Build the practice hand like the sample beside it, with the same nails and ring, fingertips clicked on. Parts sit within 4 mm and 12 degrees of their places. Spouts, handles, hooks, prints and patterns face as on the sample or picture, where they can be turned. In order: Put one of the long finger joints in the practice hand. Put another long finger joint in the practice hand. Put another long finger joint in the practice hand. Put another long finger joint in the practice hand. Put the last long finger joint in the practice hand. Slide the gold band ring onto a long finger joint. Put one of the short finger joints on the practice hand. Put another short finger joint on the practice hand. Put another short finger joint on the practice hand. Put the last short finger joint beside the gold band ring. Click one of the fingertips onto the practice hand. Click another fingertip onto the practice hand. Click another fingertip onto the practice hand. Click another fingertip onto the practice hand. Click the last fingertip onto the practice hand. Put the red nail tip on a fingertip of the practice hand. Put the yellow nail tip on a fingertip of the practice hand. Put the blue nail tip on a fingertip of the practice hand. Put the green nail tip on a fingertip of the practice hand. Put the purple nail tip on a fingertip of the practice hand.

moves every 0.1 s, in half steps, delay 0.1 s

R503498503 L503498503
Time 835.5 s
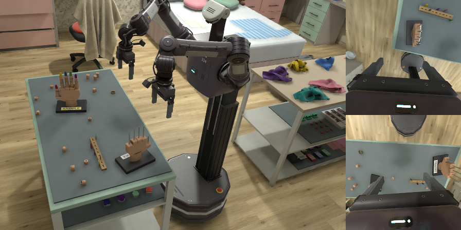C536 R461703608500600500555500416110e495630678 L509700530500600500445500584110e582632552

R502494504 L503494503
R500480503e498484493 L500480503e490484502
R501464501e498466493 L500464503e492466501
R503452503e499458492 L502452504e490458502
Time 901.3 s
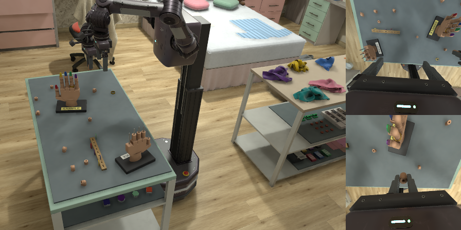C536 R408724650500600500447500585020e431636719 L439682582500600500459500591110e515614591

B498541506
B498546506
B497550507
B497553507
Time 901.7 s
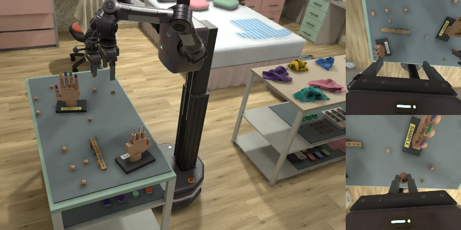C536 R418724629500600500445500584020e440636699 L450682562500600500458500591110e526614573

B497556508
B496559508
B496560509
B496561509
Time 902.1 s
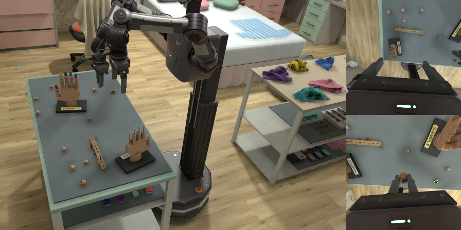C536 R432724603500600500443500582020e452636674 L466682537500600500455500589110e541614550

B497562509
B497562508
B497561508
B496560509
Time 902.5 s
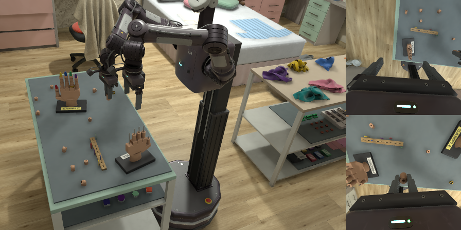C536 R447724576500600500441500581020e465636647 L483682510500600500453500588110e558614526

B496558509
B497555508
B497551507
B497548506
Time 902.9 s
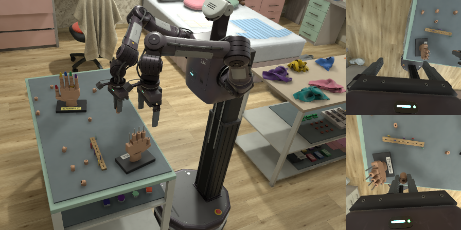C536 R462723551500600500439500579020e478636623 L499682487500600500451500587110e573614504

B498543506
B498538506
B498533505
B499528503
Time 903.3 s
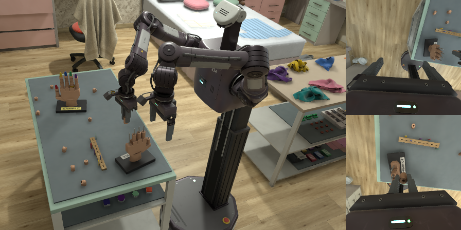C536 R472724534500600500438500578020e487636607 L511682471500600500449500586110e585614489

B499522503
B499516502
B499509501
hold
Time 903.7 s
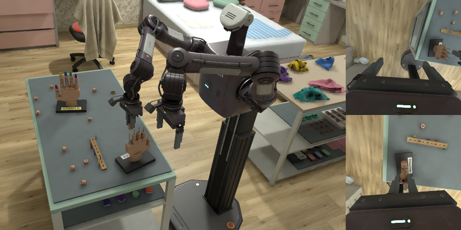C536 R477723527500600500437500578020e491636600 L516682464500600500449500586110e589614483

hold
hold
hold
hold
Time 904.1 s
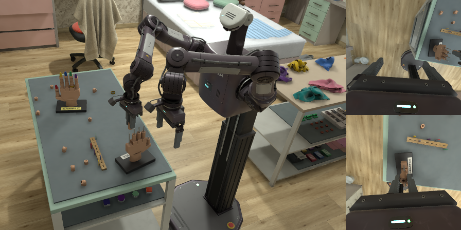C536 R477724528500600500437500578020e491636600 L515682465500600500449500586110e589614483

hold
hold
R502498504
hold
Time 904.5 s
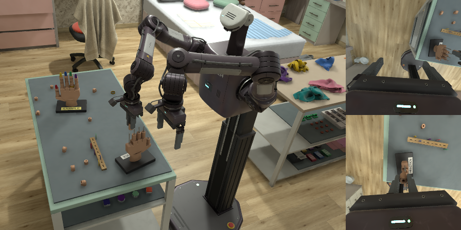C536 R477723528500600500437500578020e491636600 L516682464500600500449500586110e590614483

hold
R496502507
R492506509500502500500
R493510507
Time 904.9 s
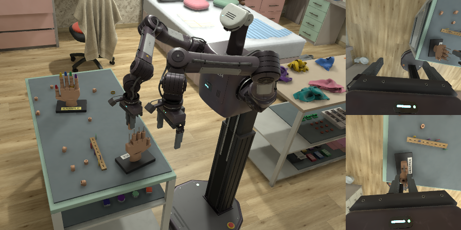C536 R476724529500600500438500578020e490636600 L516682464500600500449500586110e590614483

R499514504
R502516504
R502518504
R502524504
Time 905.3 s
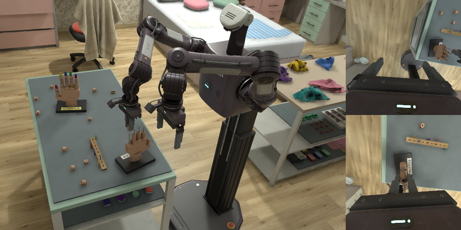C536 R476728529500600500438500578020e490638600 L515682464500600500449500586110e590614483

R501534501
R501546501
R502554504
R502556504
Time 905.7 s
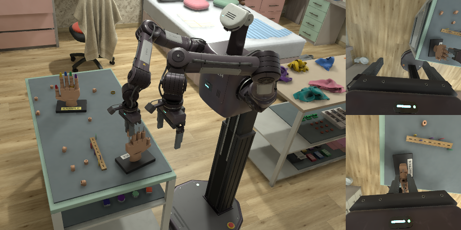C536 R476738529500600500438500578020e488643599 L516682464500600500449500586110e590614483

R502552504
R502538504
R502524504
R502510504
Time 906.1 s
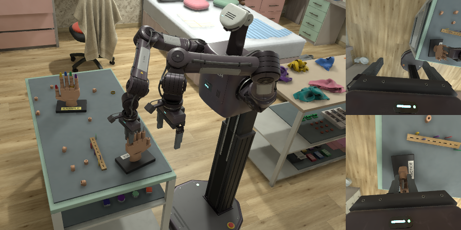C536 R476747529500600500438500578020e486648598 L515682464500600500449500586110e590614483

hold
hold
R502502504500500500512
hold
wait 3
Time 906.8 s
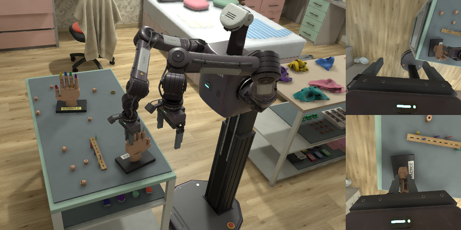C536 R476747529500600500438500578030e486648598 L516682464500600500449500586110e589614483

hold
R501474501
R501436501
R495414509
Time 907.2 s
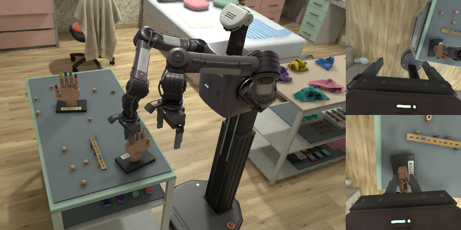C536 R475744529500600500438500578032e487645599 L515682464500600500449500586110e590614483

R481412521e513452522
R460438542500500500512
R435480568
R419514586
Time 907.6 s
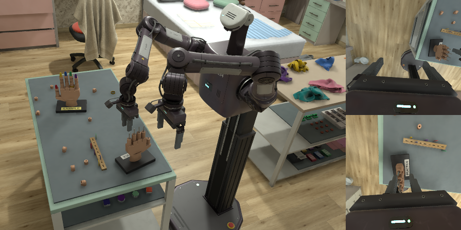C536 R469728535500600500438500578032e487638607 L516682464500600500449500586110e590614483

R415528593
R419534597
R425534599
R431532602e486530557
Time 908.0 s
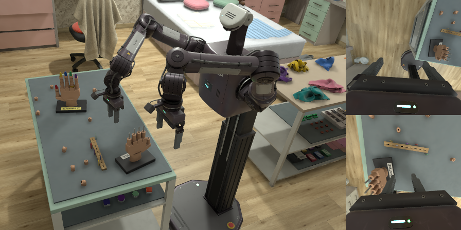C536 R450735556500600500438500578044e483642621 L515682465500600500449500586110e590614483

R436532606e488534556
R439536609e489540554
R443536610
R450536614e497536551
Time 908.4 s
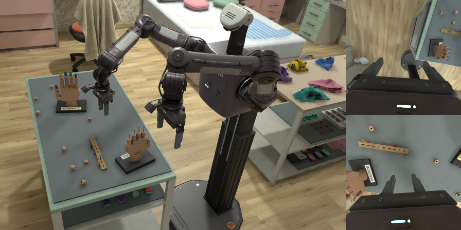C536 R435743579500600500438500578044e482649635 L515682465500600500449500586110e590614483

R457536615e500538551
R465536618e503540551
R470534618e507534549
R477536619e510538549
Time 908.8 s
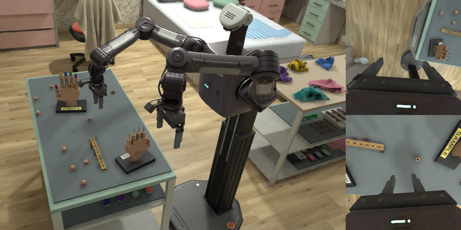C536 R426751605500600500438500578044e483657649 L515682465500600500449500586110e590614483

R486538621e514534550
R493538622e516536546
R499534622e520530547
R507534621e521528543
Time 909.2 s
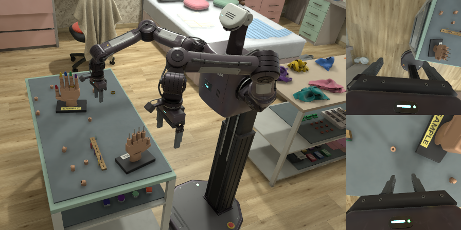C536 R422760633500600500438500578044e488665661 L515682465500600500449500586110e589614483

R516534621e524528542
R521534621
R527534620
R531532616
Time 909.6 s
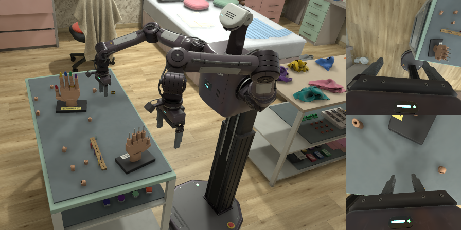C536 R425768660500600500438500578044e494670671 L515682465500600500449500586110e589614483

R535530608
R534526589
R525524562e510518509
R516516533e504520504
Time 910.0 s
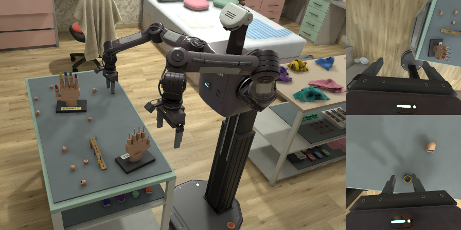C536 R432775682500600500438500578044e499673677 L515682465500600500449500586110e589614483

R508506512e497510497
R503498500
hold
hold
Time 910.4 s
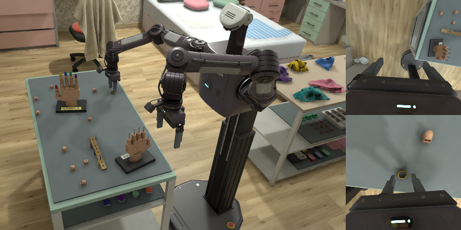C536 R433777685500600500438500578044e500674677 L515682465500600500449500586110e589614483

hold
hold
R503498497
R504498496
hold
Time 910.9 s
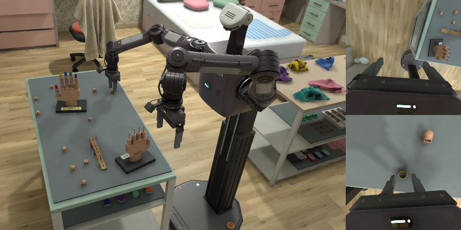C536 R433777685500600500438500578044e500674678 L515682465500600500449500586110e589614483

hold
R503510500
R506522500
R506524500
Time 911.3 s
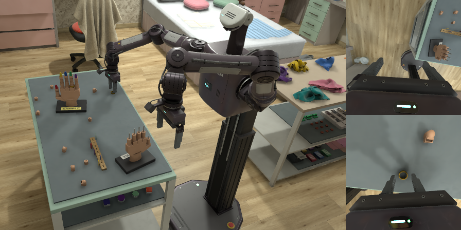C536 R433780685500600500438500578044e499675677 L515682465500600500449500586110e589614483

R503518500500500500460
R503508500500500500460
R504500498500500500460
hold
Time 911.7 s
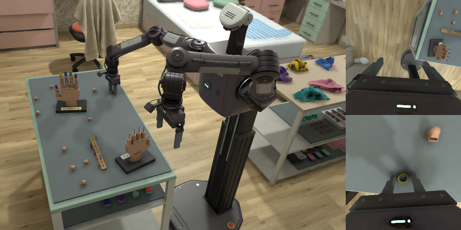C536 R433783685500600500438500578044e498676676 L515682465500600500449500586110e589614483

hold
R503498500499500501466
hold
hold
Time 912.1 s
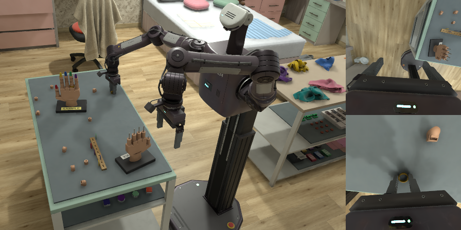C536 R433783685500600500438500578028e499676676 L515682465500600500449500586110e589614483

R503494497
R498474487
R494454471
R483452437
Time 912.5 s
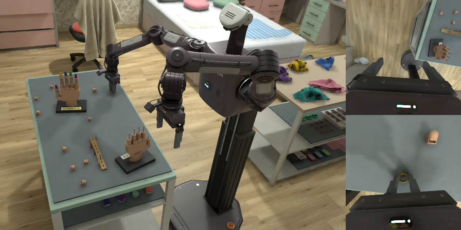C536 R432778682500600500438500578028e499674677 L515682465500600500449500586110e589614483

R476458404
R473460383501500499500
R476460377
R483458378
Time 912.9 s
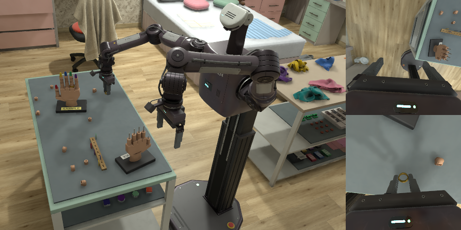C536 R426769658500600500438500578028e494672671 L515682465500600500449500586110e589614483

R491456377
R500456377e469482451
R505456376
R512456377
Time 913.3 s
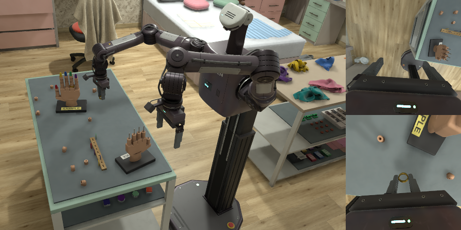C536 R424760630500600500438500579028e488668662 L515682465500600500449500586110e590614483

R520458378e472472441
R525456378e475458438
R533454382e479462439
R543456385e482466439
